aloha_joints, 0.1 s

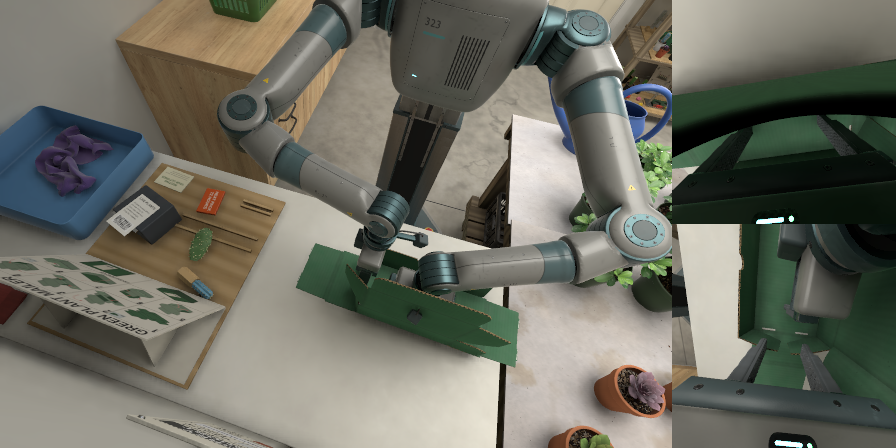R joints 77 18 -93 99 77 -86 -9, 558 -20 94, 0 -1 -100, 100 0 0, 63. L joints 74 27 -99 93 82 -77 67, 560 116 16, -14 0 -99, 1 -100 0, 120. Torso joints 808. Base. Camera 929 -10 875, -51 -14 -85, -35 94 5
[1.294, 0.473, -1.733, 1.617, 1.436, -1.352, 1.176, 0.94, 1.346, 0.317, -1.622, 1.721, 1.342, -1.495, -0.157, 0.49, 0.808, 0.000, 0.000, 0.000]

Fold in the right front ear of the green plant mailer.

[1.280, 0.469, -1.738, 1.598, 1.443, -1.348, 1.159, 0.94, 1.332, 0.312, -1.629, 1.709, 1.316, -1.472, -0.168, 0.35, 0.807, 0.000, 0.000, 0.000]
